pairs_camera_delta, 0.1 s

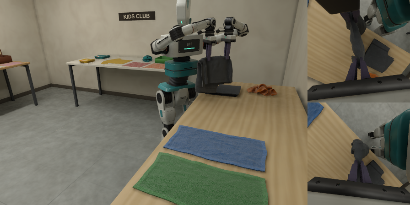R 410 -328 1619, 3 93 36, -21 -35 91, 10. L 557 -344 1646, 3 93 36, -21 -35 91, 11. Base. Camera 1436, -3 -93 -36

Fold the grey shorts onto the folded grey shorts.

R: position x=+0 y=-1 z=+0 grip=-4 | L: position x=+0 y=+0 z=+0 grip=-4 | base forward=+0 left=+0 turn_left=+1.0
